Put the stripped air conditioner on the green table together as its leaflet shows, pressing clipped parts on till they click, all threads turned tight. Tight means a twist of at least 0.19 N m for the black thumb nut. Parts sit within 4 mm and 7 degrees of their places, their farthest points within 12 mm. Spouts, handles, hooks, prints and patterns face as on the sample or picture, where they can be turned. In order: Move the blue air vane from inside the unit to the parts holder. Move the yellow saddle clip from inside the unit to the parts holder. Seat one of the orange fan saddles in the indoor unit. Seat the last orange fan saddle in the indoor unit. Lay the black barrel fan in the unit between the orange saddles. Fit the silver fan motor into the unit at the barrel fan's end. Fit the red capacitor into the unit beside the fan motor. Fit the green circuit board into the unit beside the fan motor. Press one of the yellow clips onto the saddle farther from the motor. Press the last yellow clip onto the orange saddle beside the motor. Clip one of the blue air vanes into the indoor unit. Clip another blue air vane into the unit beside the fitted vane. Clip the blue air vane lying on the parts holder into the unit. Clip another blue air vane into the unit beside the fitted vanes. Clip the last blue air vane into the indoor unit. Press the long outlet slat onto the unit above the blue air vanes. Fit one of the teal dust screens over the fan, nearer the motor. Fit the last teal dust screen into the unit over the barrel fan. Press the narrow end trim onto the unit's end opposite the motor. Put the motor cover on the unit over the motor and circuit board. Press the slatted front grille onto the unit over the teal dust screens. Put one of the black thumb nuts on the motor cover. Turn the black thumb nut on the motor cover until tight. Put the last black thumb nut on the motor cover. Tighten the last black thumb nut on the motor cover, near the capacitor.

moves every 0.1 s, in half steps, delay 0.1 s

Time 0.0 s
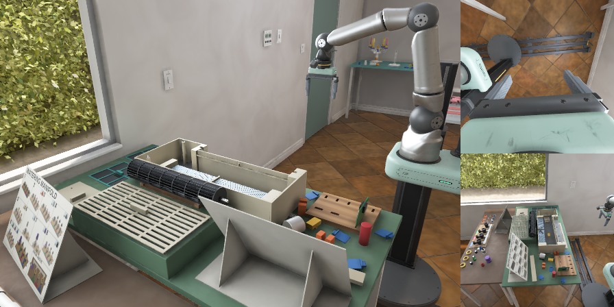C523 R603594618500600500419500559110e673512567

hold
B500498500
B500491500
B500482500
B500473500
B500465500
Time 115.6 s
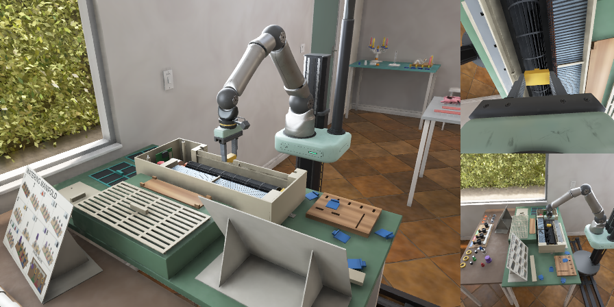C523 R494632545500600500434500425048e544528605

R418500563
R418500563500498500500
R418500563500496500500e467512519
R418500563
R420502563500498500500
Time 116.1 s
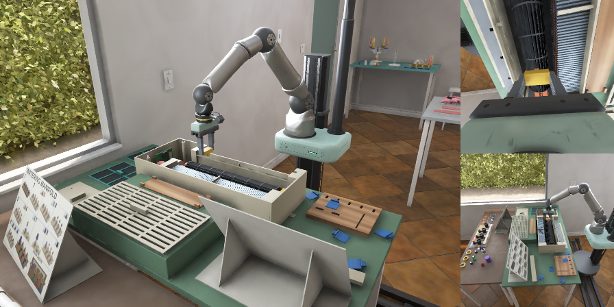C523 R471632563500600500437500423048e535531612

R420508565500496500500
R422518561500496500500
R434540550500496502500
R449562538500494502500
R471562523
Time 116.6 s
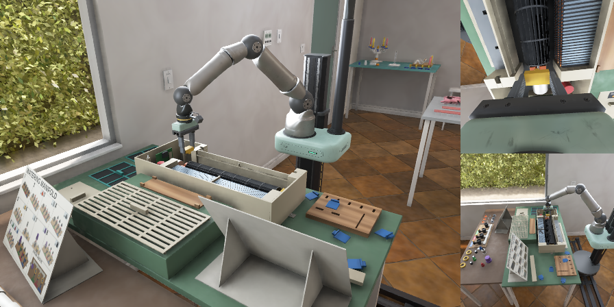C523 R452641578500600500440500420048e522540616

R488550510500498500500
R498528502
R500512500
R502504500
hold
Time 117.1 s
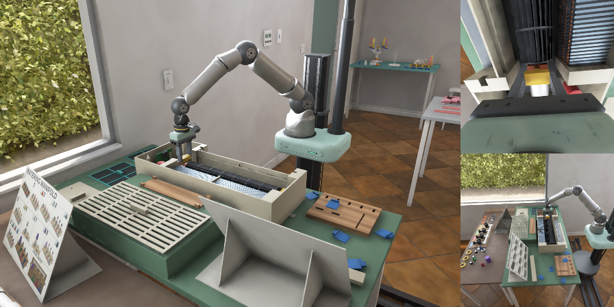C523 R450649580500600500441500419048e519543616

R500500500
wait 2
R500508500502498500500
R500518498
R498520498
R500518500500500502500
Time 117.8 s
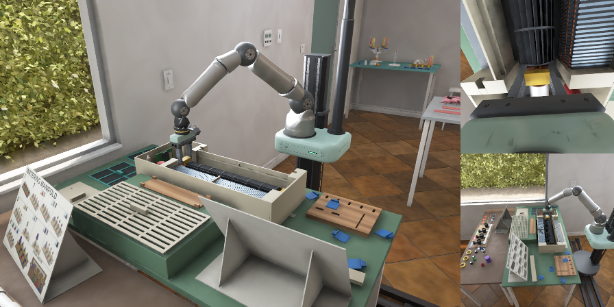C523 R450652579500600501442501419048e518545615

R500518500
R500518500
R500516500
R500518500
R500524500
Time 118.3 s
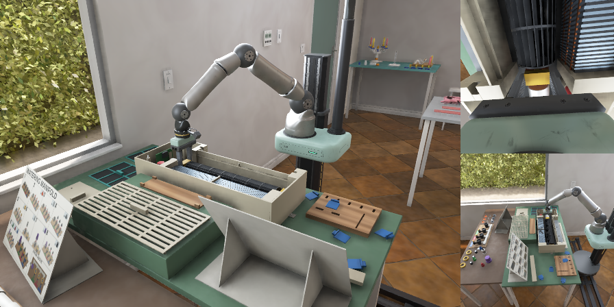C523 R450655579499600500442500419048e517546615

R500528500
hold
hold
R502534500
R502538500
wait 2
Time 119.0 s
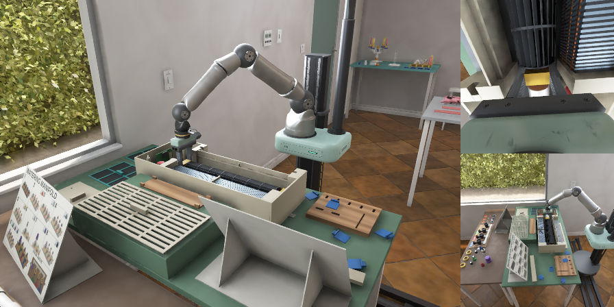C523 R450655579499600500442500419048e517547615

R500516500
R500498500
R500494500
hold
hold
R500496500500500500513
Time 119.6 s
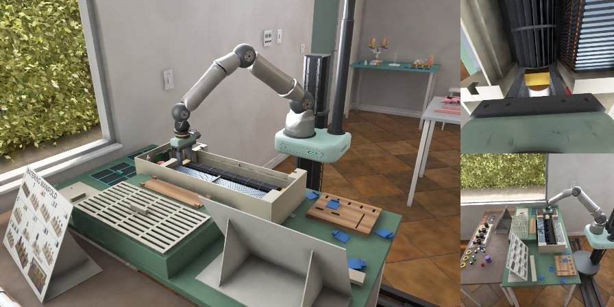C523 R450655579500600500442500419048e517546615

R500498500
R500500500
hold
hold
hold
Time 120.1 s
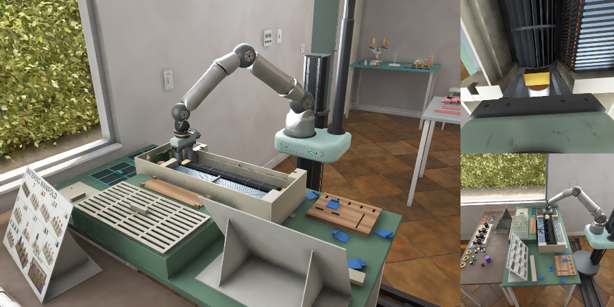C523 R450655579500600500442500419061e517546615

R500488500
R502472500
R508454496
R520444489
R547454470496502498500
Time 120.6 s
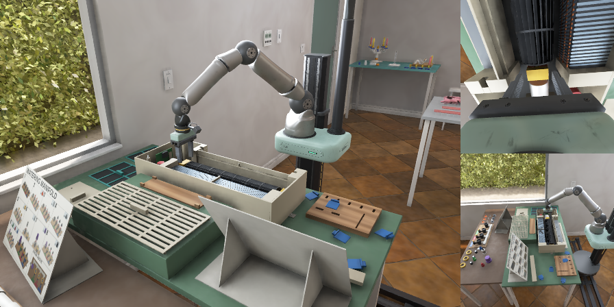C523 R452645578500600500442500419061e521541616

R576474453494506496500
R588486447494506496500
R590488445494506496500
R590488445494506494500
R590488445494504496500e547472484
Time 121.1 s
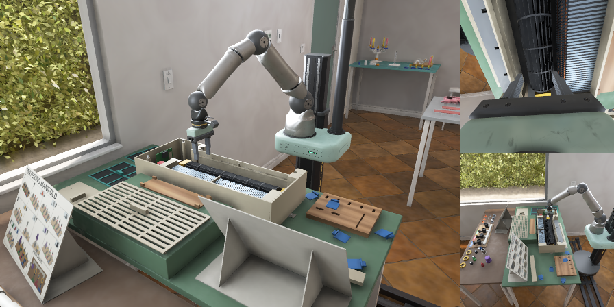C523 R476640564503600494437498422061e533532614

R592490447494504496500
R592490445494506494500
R590494445494506494500
R590496445494506496503
R590496445494506494500
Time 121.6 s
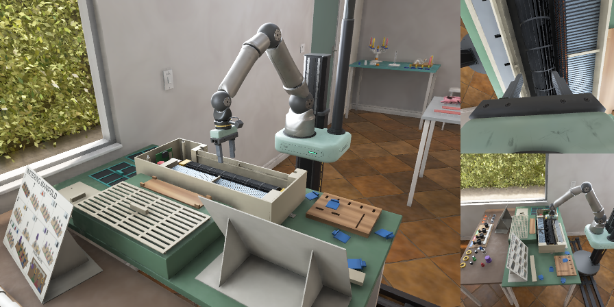C523 R501638549507599489433496426064e544526610

R590498445492506494500
R590500445492506494500
R590498445494506494500
R590498445494506494500
R592500445494504496500
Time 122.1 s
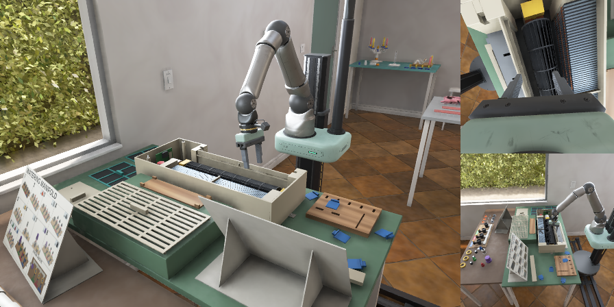C523 R527637533512598482428496430064e552524606

R592500445492504496500
R590500445492506494500
R588500447494506494500
R592500445494506494500
R592498445494506494500
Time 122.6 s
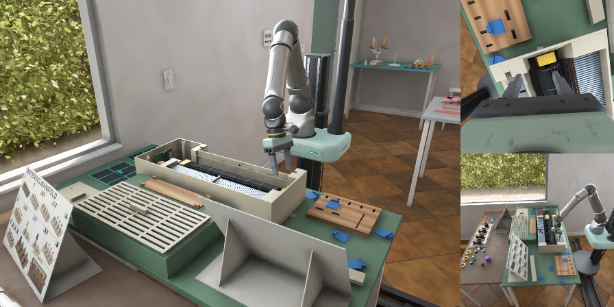C523 R552637518515596475424495435064e560524600

R590498445494506494500
R590502445492506494500
R590504445492506494500
R588510445494506494500
R588518445494504494500
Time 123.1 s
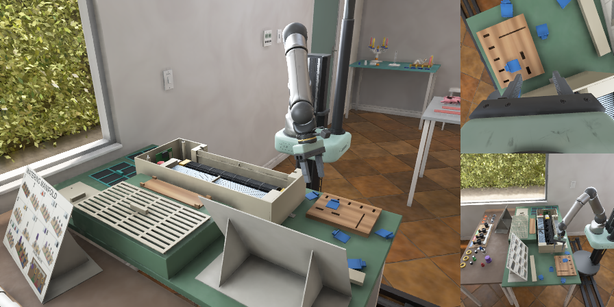C523 R578638502519593469420496440064e567527591

R586526449494504494500
R586532449494506494500
R584540449494506494500e538536449
R582544451494504494500e540540449
R580544453494504494500e540542451
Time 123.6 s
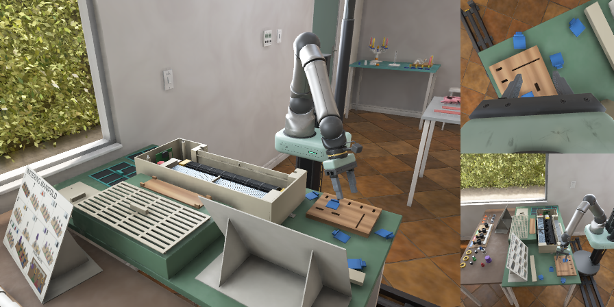C523 R601648488523590463418498443064e577537577

R580544453494504494500
R580544453494504494500
R576542455494504494500
R559534464496504496500
R541524473496504498500
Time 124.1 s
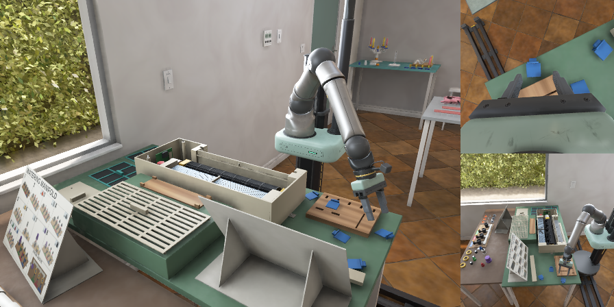C523 R622660475526587459415500447064e589549565

R523512485
R510506494
hold
hold
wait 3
R500510500
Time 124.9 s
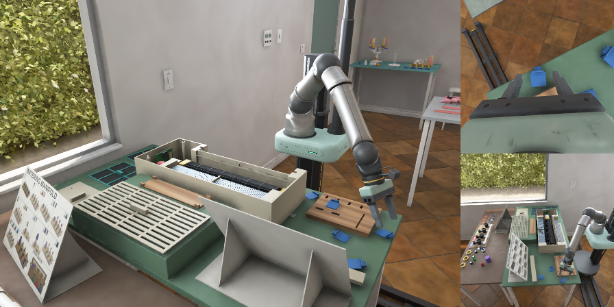C523 R625662473526587457415500448064e591552564

R500522500
R500538498
R500546498500500498500
R500538500
R498524500500500500500
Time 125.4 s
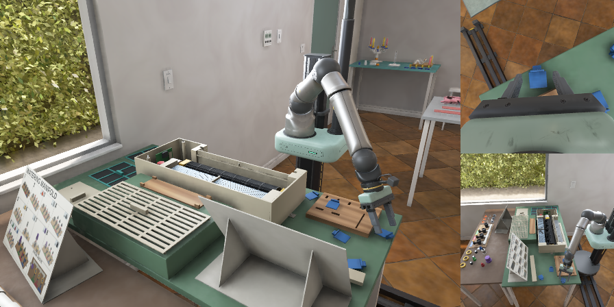C523 R625670473527586457415501447064e590558560

R500512502
hold
R500500500
R500500498500500500460
R500500500500500500460
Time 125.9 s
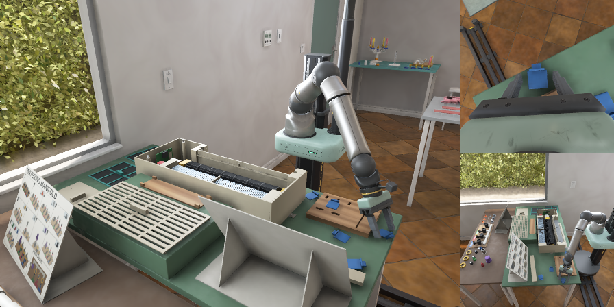C523 R625673473527586457415500447061e590559559

R500500500500500500460
R500500500500500500490
R500500500500500500490
R500500500500500500490
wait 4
R500490500
R500476500
R500458500
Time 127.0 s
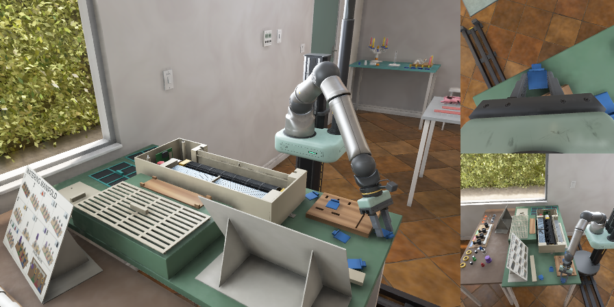C523 R625671473527586457415500447040e590557560

R500448500
R500454500
R500470500
R500486500
hold
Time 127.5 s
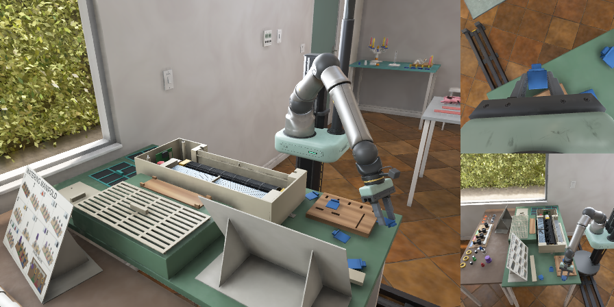C523 R625660473527586457415500447040e590551564

hold
hold
B500504500
B500513500
B500526500
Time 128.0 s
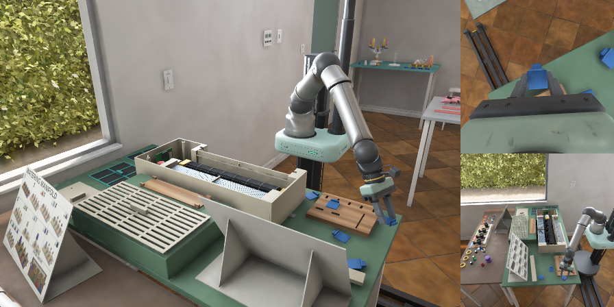C523 R627660472527586457415500447040e592551563

B500539500
B500549500
B500556500
B500559499
B500560499
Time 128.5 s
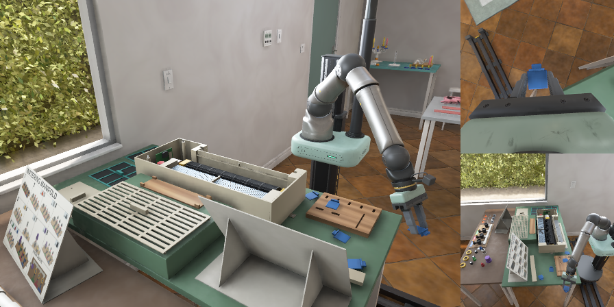C523 R649660456527586457415500448040e614551547

B501557500
B501551500
B499542500
B499531500
B501518500
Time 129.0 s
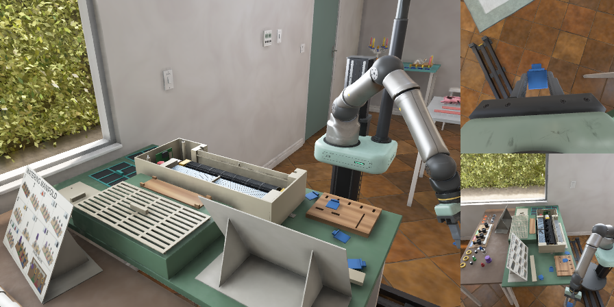C523 R671660440526587457415500448040e636551531

hold
hold
hold
hold
hold
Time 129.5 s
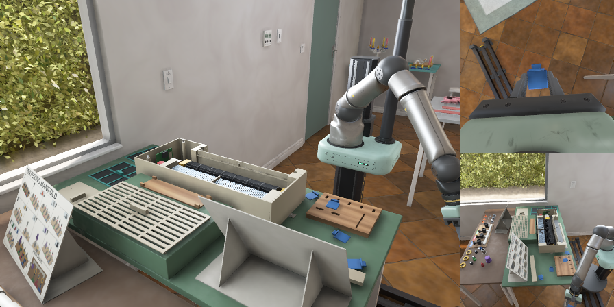C523 R671660439527586457415500448040e637551531

R498502504504498506500
R494502508510498512500
R483502523519496523500
R470502541527494533500
R458502560533492539500
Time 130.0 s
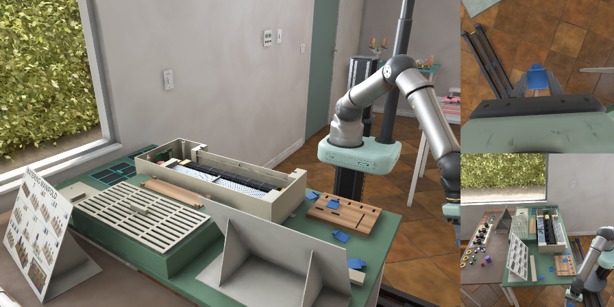C523 R668661444513595470417494444040e647550532

R445500576538492545500
R439498582540492548500
R441496584542492546500
R439494584544492544500
R439494584544490544500
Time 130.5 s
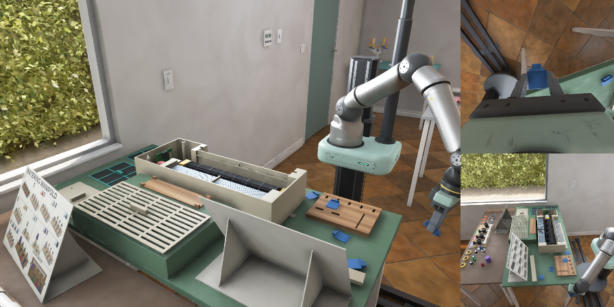C523 R652660466473596507427485433040e660551535

R441494584544490544500
R441492582546492542500
R443494582548494542500e536540489
R445498582549494540500e536546487
R447502578547496538500e529548485
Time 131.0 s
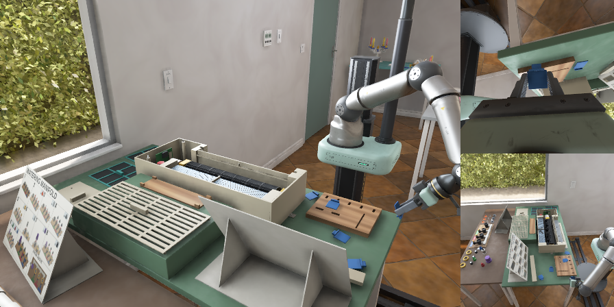C523 R636658489438567540438490422040e669559533

R449502572545496536500e525550485
R462502557535498527500e520542489
R477502537523498519500
R485502521514498511500
R494502510508500506500
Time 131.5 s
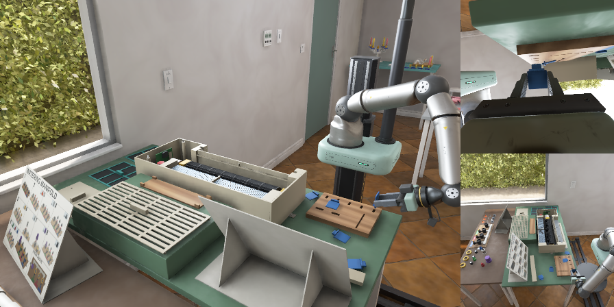C523 R627659503425538554441500419040e674569531

R498500504
hold
R500500500
hold
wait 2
R502510498
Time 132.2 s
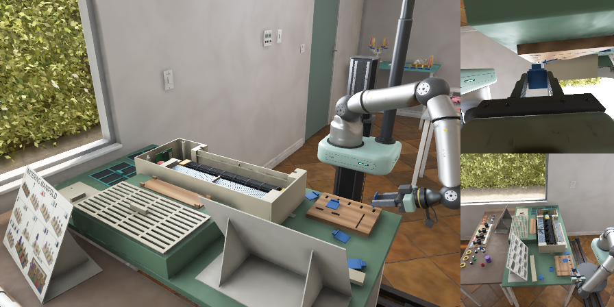C523 R627659503425536555441500419040e674569530

R506520498502500502500
R504524498
R502522500
R500518500
R500516500
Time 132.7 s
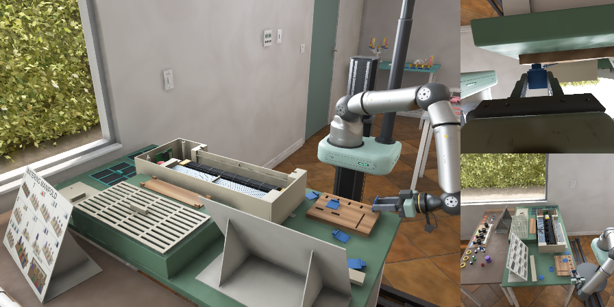C523 R627664503424535555441500419040e674575529

hold
R500502500
hold
hold
R500500500500500500513
hold
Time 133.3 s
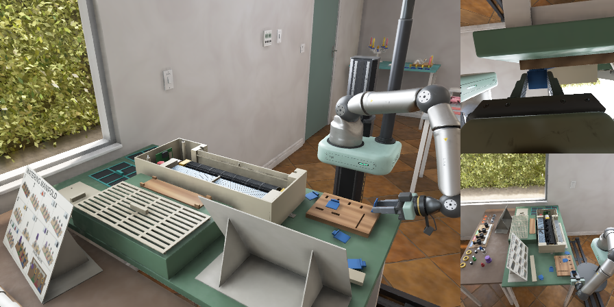C523 R627665503424535555441500419052e674576528

hold
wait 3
R500488500
R500474500
R500454500
R500440500498502500500
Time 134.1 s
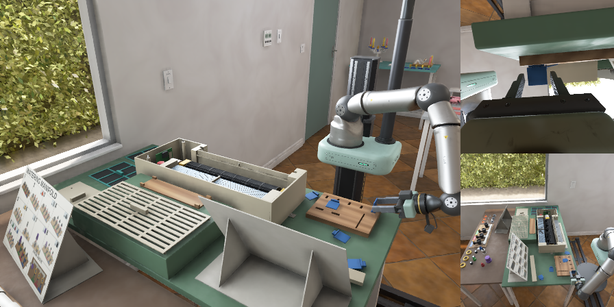C523 R627661503424535555441500419053e674571530

R500440500484508499500
R498452502470514497500
R500470502458520494500
R500486500448526494500
R500496500444528494500
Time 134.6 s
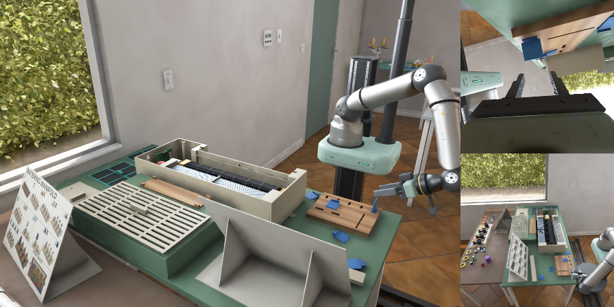C523 R627649503433552553431482430053e670554538

R500498500444530494496
R500498500446532492500e489448538
R500500500450534490495
R500502500452538488500
R498502498454540486488
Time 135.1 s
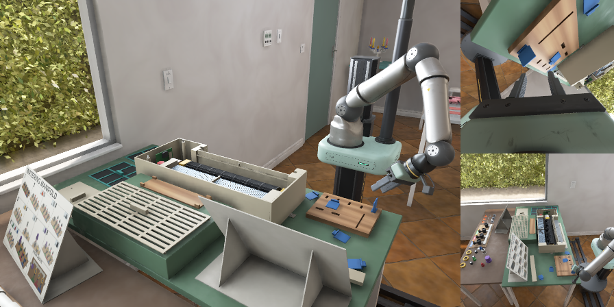C523 R627648503452579537413461471044e665539548

R498500500457542484500
R500502500461544483494
R502504500465546479500
R502504500467548477500
R500506500471546477500
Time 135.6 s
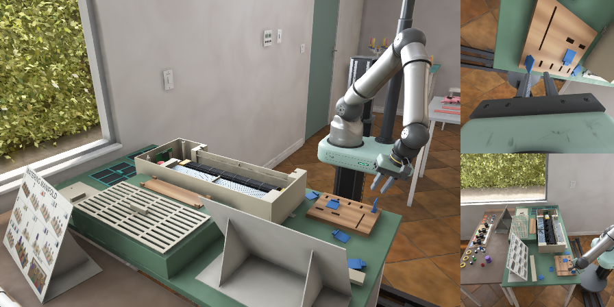C523 R627649503479596517406475525026e655529556

R500506498473544477500
R500506498479536479500
R500504500487524485500
R500502500492514492500
R502500500496506496500
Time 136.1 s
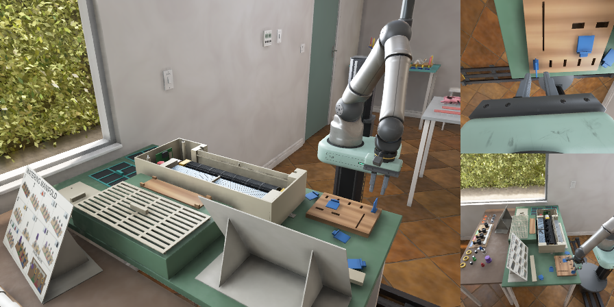C523 R627651503499600501418499557026e647525559

hold
R500502500500500500500
hold
hold
hold
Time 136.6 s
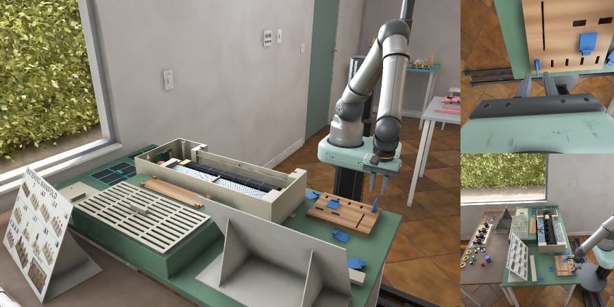C523 R627651503500600500419500559026e646524559

R500510500
R500522502500500498500
R500540502
R500552500500500498500
R502556500e501528462
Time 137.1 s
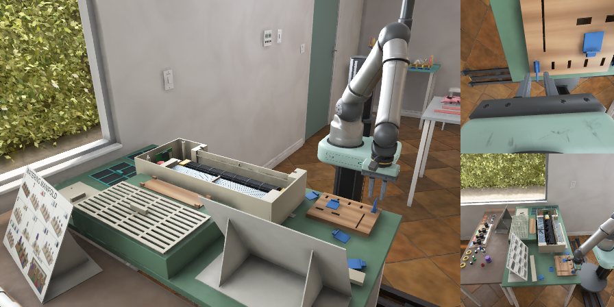C523 R627659503502600500419501559026e646528554

R500552500
R502538500
R500522498
R500510500
hold
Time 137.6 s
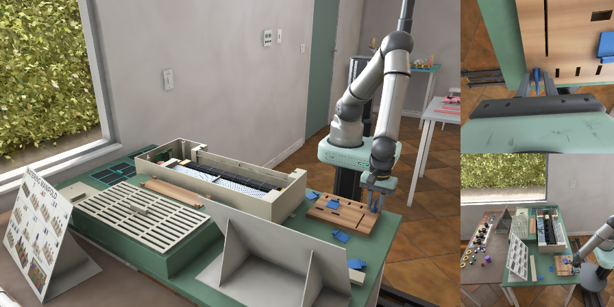C523 R628668503502600500419501559026e645533547

hold
R500500500500500500474
hold
hold
hold
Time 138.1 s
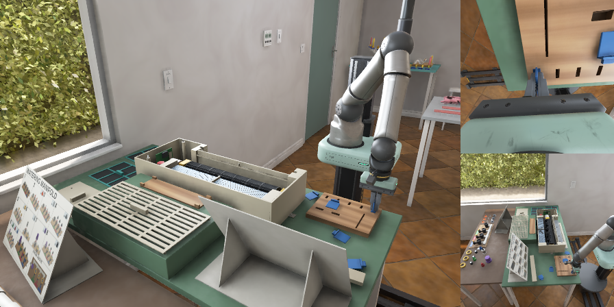C523 R628668503502600500419501559003e645533547

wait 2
R500488500
R500472500
R498452502
R492436504500500500500
R475424513
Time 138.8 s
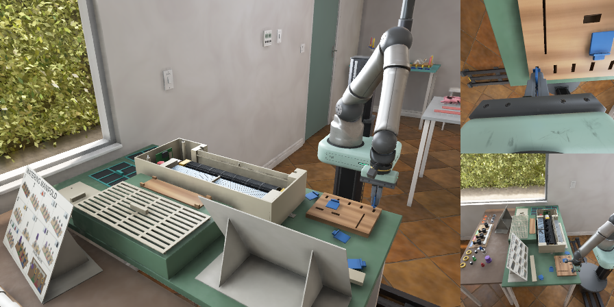C523 R627658503502600500419502559003e646528555

R457422520
R447420524
R445420526
R441424530
R435430530
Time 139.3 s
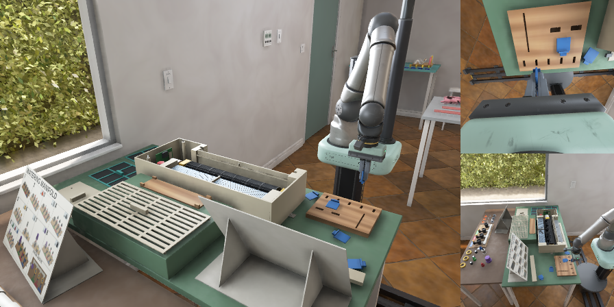C523 R613636510502600500419502559003e638517572

R427446533
R419464539
R414482541500500502500e481494515
R410496543
R408502543
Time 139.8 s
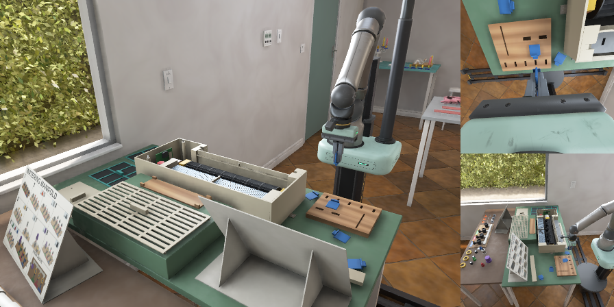C523 R590627521501600499419501559003e632514580

R406502543
R408504543
R410510543
R412522541
R417536539
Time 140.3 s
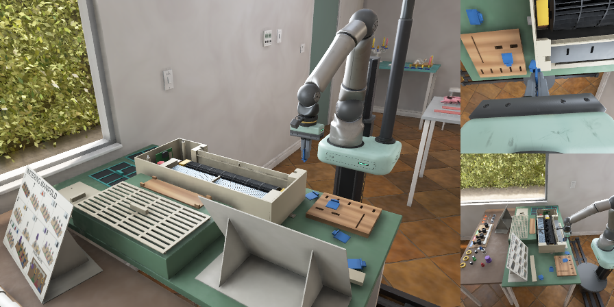C523 R564630533501600500419501559003e623516575

R421544537
R427546535500500502500
R443540528e463526467
R459528519e473520475
R478514509
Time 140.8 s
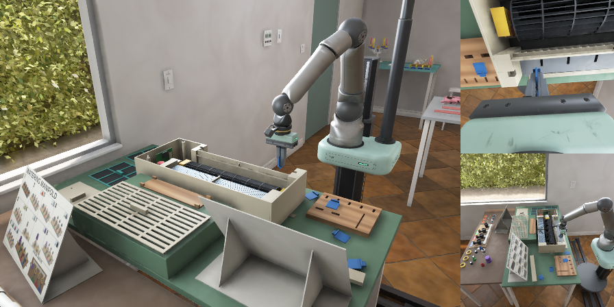C523 R547641542501600500419501559003e611523565

R492506504
hold
hold
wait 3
R500512502500502502500
R500526504500502504500
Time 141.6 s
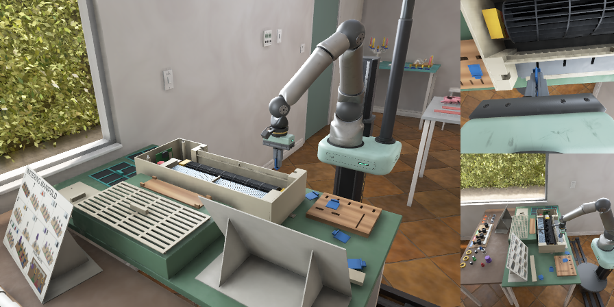C523 R546642542500600500419501559003e610524564

R502542502
R502552500
R500548498
R500538500
R500528500
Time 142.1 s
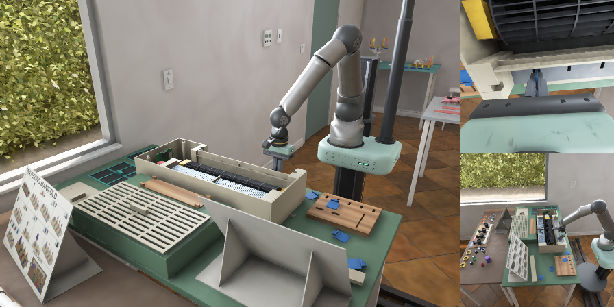C523 R546654542499600500419499559003e605529559

R500520500
R500518500
R500518500
R500518502
R500522502
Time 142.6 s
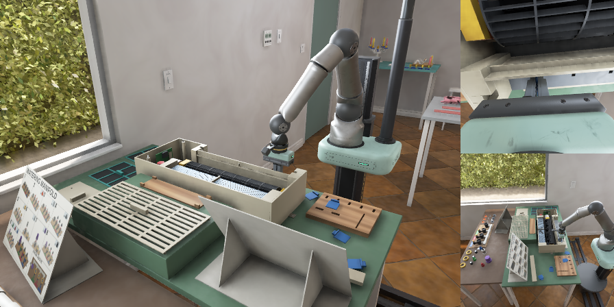C523 R546658542500600500419500559003e602531557

R500524502
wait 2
R500510502
R500498502
R500494502
hold
